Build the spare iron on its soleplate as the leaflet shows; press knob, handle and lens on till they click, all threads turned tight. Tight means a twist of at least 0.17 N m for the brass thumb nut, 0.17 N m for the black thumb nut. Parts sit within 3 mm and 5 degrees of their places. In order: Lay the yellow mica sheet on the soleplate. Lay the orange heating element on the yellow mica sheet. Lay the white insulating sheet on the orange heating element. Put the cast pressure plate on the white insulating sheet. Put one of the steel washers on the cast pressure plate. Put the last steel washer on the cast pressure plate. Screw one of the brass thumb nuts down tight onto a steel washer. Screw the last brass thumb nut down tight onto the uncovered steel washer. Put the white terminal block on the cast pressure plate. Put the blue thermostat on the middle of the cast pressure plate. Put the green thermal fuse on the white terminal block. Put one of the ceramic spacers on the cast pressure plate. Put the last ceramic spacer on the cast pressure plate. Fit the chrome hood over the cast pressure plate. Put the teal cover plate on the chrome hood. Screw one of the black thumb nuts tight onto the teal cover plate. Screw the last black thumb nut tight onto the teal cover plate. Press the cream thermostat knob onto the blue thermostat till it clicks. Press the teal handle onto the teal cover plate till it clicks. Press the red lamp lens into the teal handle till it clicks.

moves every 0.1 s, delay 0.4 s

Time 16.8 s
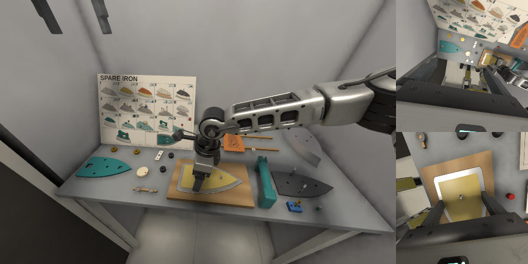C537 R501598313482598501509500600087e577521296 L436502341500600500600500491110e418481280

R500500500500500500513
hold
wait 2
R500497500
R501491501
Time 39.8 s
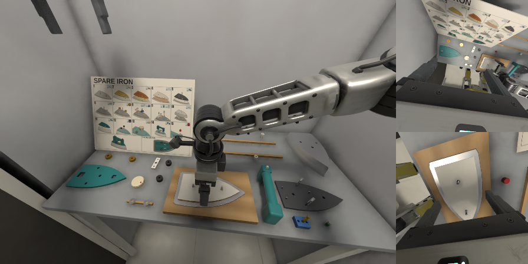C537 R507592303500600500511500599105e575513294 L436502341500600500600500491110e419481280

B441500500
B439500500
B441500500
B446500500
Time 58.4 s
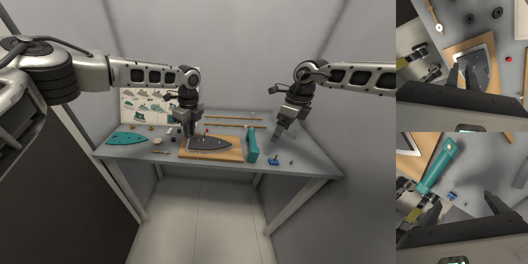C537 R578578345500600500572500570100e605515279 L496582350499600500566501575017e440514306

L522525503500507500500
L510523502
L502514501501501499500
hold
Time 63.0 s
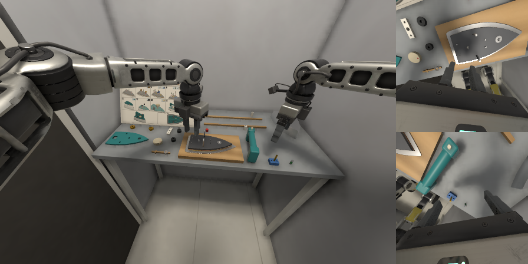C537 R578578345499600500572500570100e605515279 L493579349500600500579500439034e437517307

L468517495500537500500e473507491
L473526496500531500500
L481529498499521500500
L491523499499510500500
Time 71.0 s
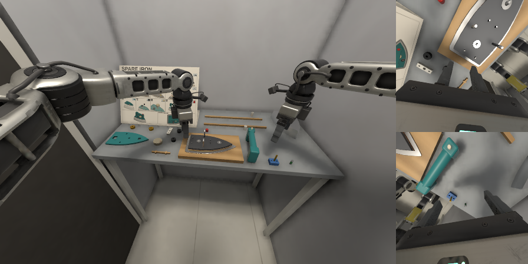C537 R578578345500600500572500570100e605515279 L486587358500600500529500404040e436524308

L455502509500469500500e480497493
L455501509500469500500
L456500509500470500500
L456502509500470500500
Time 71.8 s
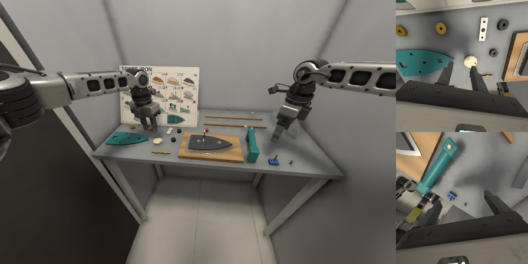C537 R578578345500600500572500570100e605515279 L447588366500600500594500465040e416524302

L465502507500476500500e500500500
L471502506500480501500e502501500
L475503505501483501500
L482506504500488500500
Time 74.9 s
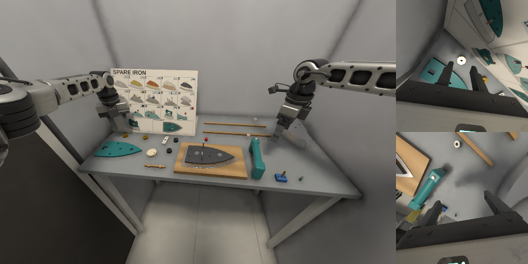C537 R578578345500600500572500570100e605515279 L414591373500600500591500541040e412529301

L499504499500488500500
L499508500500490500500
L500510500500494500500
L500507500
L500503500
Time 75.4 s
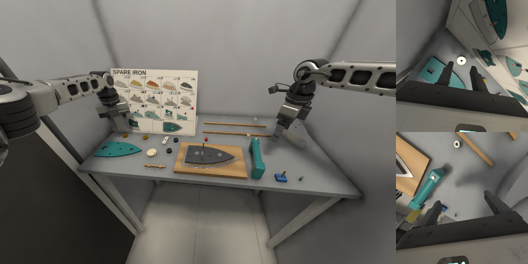C537 R578578345500600500572500570100e605515279 L413592372500600500588500548040e412529301

hold
hold
hold
hold
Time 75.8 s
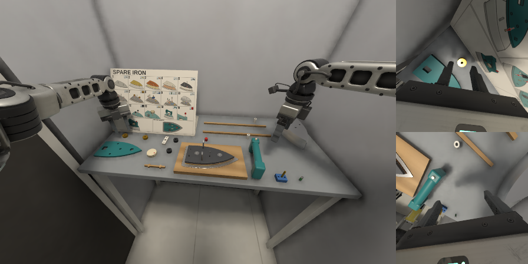C537 R578578345500600500572500570100e605515279 L413595372500600500583500556040e412531301

hold
L500500499
hold
L499500499
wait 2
L500504500
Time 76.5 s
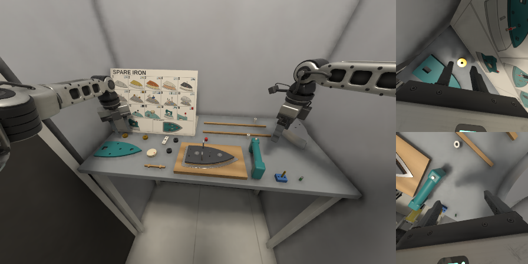C537 R578578345500600500572500570100e605515279 L413595372500600500583500556040e412531301

L500509501
L500514501
L500517501
L499515500
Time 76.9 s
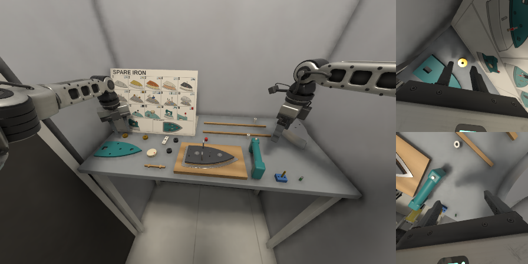C537 R578578345500600500572500570100e605515279 L413595372500600500583500556040e412531301

L499509500
L500504500
hold
hold
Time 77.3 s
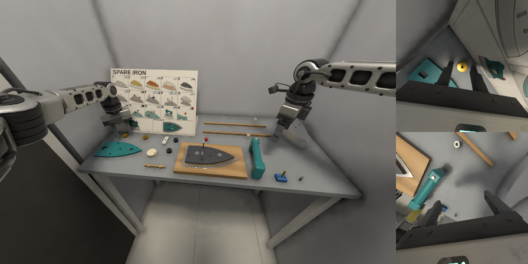C537 R578578345500600500572500570100e605515279 L413601372500600500583500556040e413534301

hold
hold
L500501500500500500479
hold
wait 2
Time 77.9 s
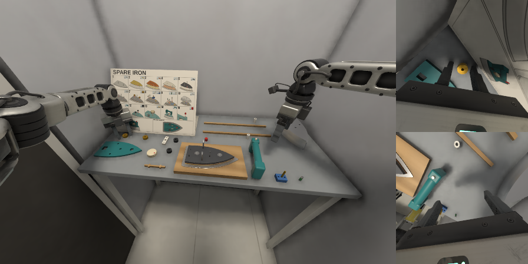C537 R578578345500600500572500570100e605515279 L413603372500600500583500556040e413535301

L501498500
L502492499
L508487497500498500500
L517485493500495500500
L526487490500492500500e490483493
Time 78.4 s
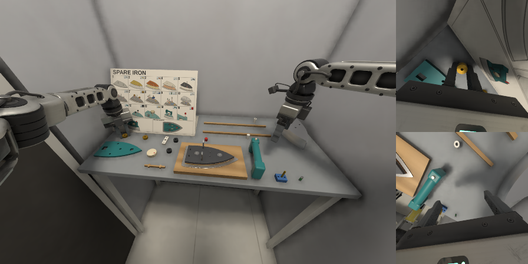C537 R578578345500600500572500570100e605515279 L413603372500600500583500556023e413535301

L532490487500490500500
L539491484500489500500
L544491482499488500500
L548490481500487499500
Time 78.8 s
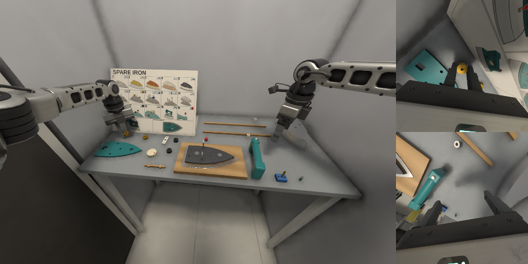C537 R578578345500600500572500570100e605515279 L418598370500600500580500560023e410532300

L549491481500486500500e506487501
L548491481500485500500e511485504
L548490481499486500500
L549490481499486499500
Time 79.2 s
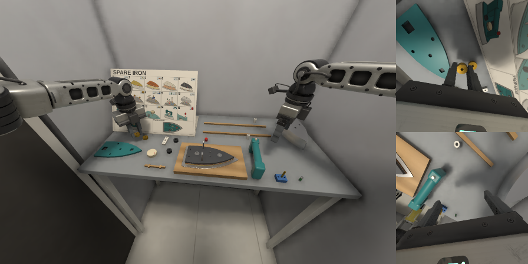C537 R578578345500600500572500570100e605515279 L435594363499600500569500573023e408526298

L549491480500486499500
L548491481500486500500
L548490481500486500500e524488507
L548490481500486500500
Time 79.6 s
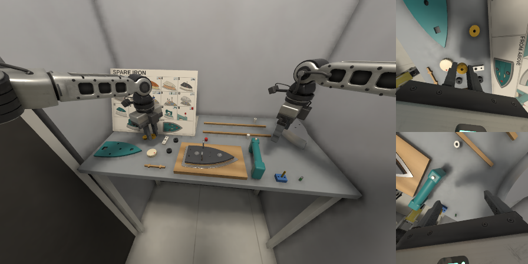C537 R578578345500600500572500570100e605515279 L456590355499600500552501585023e412521300

L546491481500486500500
L541492483500488500500
L534494487500490500500
L527496490500492499500
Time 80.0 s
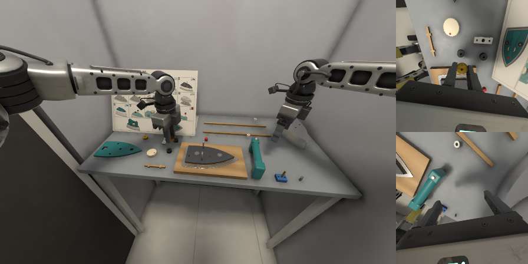C537 R578578345500600500572500570100e605515279 L477586347500600500533500594023e420517303

L522499491500493499500e516496502
L517502493500495500500e514496501
L511507496
L505508498500499500500
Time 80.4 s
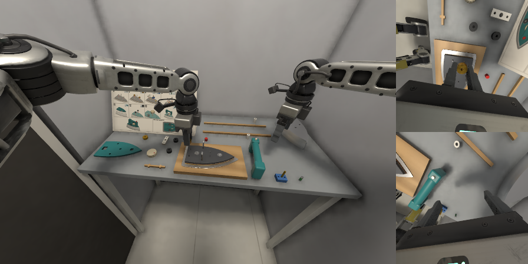C537 R578578345500600500572500570100e605515279 L494583340499600500517500599023e431514305

hold
hold
hold
hold
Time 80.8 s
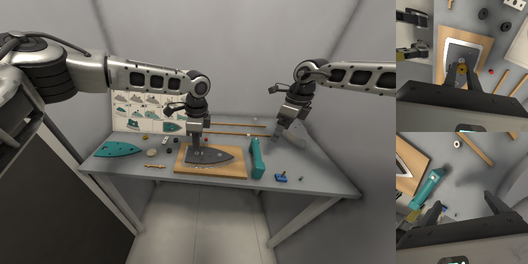C537 R578578345500600500572500570100e605515279 L500584337499600500511500599023e437513306

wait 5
L500507500
L500513500
L500517499
L501516499
L501513500
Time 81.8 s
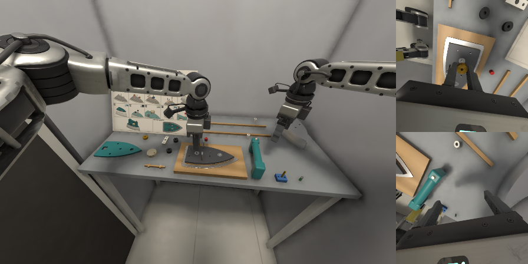C537 R578578345500600500572500570100e605515279 L500585337500600500511500599023e438513306

L500509500
hold
hold
hold
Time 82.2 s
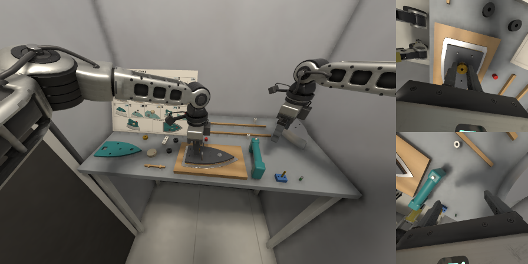C537 R578578345500600500572500570100e605515279 L500592337500600500511500599023e438517307

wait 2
L500502500500522500500
L500502500500545500500e499505501
L500502500499554500500
L500502500499554500500
L500502500500555500500e499505501
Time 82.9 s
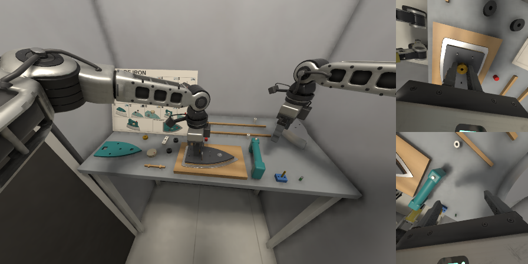C537 R578578345500600500572500570100e605515279 L500593337500600500511500599023e438518307

L500502500500555500500
L500502500499555500500
L500502500499555500500e500506501
L500502500499555500500
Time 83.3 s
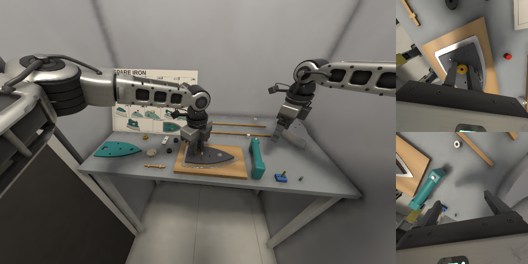C537 R578578345500600500572500570100e605515279 L500593337499600500573500569023e437521308

L500502500500555500500
L500502500499555499500e498503500
L500502500499555500500
L500502500500554500500
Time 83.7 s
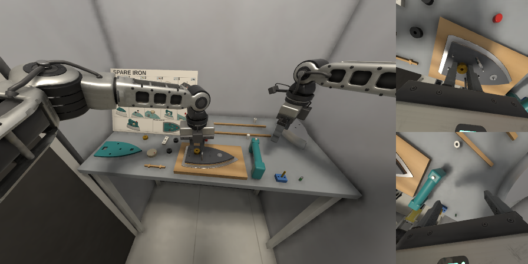C537 R578578345500600500572500570100e605515279 L500593337499600500600501495023e437522308

L500502500500554500500
L500502500500555500500e499502500
L500502500499555500500
L500502500499555500500
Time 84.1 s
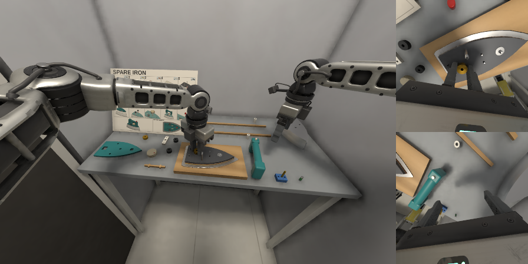C537 R578578345500600500572500570100e605515279 L500593337500600500566500425023e436524308

L500502500499555500500
L500502500500555500500e499503500
L500502500500555499500
L500502500499555500500
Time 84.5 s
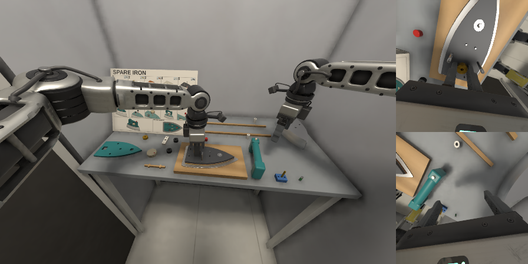C537 R578578345500600500572500570100e605515279 L500593337499600500492500400023e436526308

L500502500499555500500e500502500
L500502500499555500500
L500502500500555500500
L500502500500555499500e498503500
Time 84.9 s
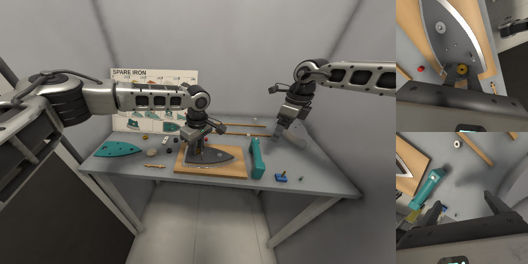C537 R578578345500600500572500570100e605515279 L500593337500600500423500436023e435527308

L500502500499554500500
L500502500499554500500
L500502500499551500500e500503500
L500502500500533499500
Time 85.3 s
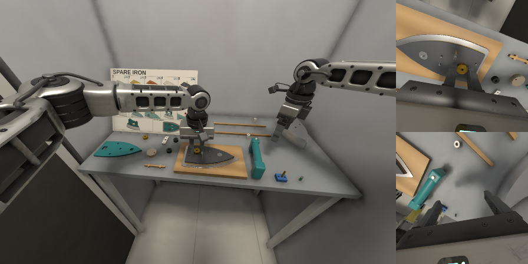C537 R578578345500600500572500570100e605515279 L500593337499600500401499511023e435528308

L500502500500513500500
hold
hold
L500500500
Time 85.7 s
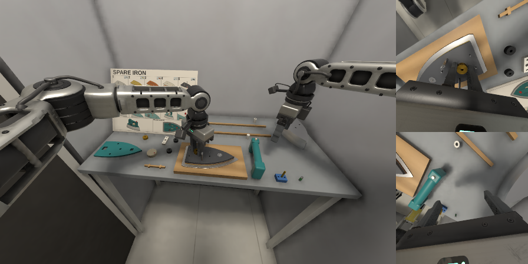C537 R578578345500600500572500570100e605515279 L500593337499600500437500578023e435529308

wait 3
L500501500500477500510
L500502500500454500508
L499501500500444500500e500498500
L499500500500443500500
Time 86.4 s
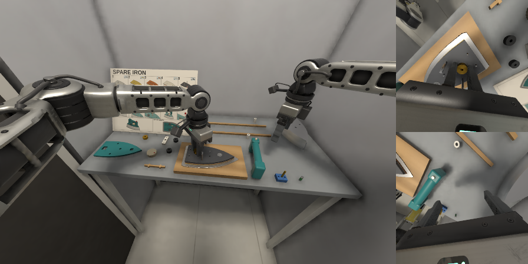C537 R578578345500600500572500570100e605515279 L500593337499600500446500584023e435529308

L500499500501444500500
L501500499500444500500e501496500
L500500500500444501500
L500500500500443501500
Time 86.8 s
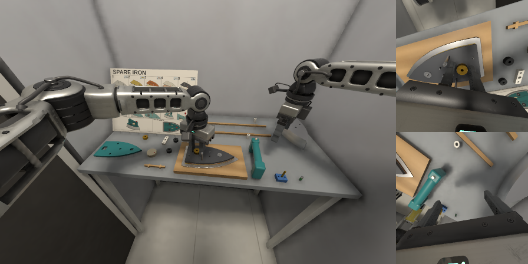C537 R578578345500600500572500570100e605515279 L500594337500600500411500545031e435529308

L500500500501443500500e500498500
L500500500501444500500
L500500500500444500500e501496500
L500500500500444500500
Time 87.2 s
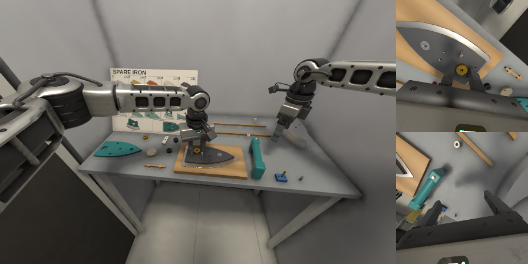C537 R578578345500600500572500570100e605515279 L500594337500600500406499465031e435528308

L500500500500444500500
L500500500500444500500e502496500
L500500500500443501500
L500500500500443501500
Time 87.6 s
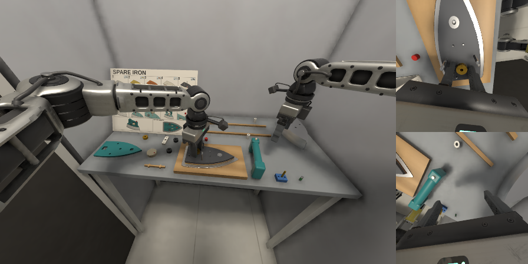C537 R578578345500600500572500570100e605515279 L500594337500600500464500407031e435527308

L500500500500444500500e502495500
L500500500500444500500
L500500500501444500500
L500500500501444500500e502495500
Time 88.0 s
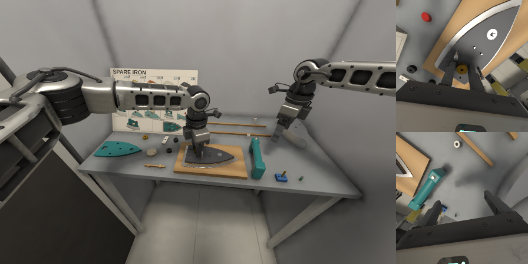C537 R578578345500600500572500570100e605515279 L500594337499600500544500410031e436525308

L500500500500444500500
L500500500500443500500
L500501500500443500500e501494499
L500500500500444500500
